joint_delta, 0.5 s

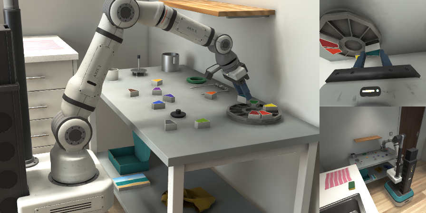R joints 1 19 95 -2 35 5, 695 -20 64, 51 -4 -86, 8 100 0, 43. Torso joints 239. Base. Camera -192 -1280 498, 38 87 -31, 92 -40 1

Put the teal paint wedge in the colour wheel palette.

R499505516492473507494 B500500500
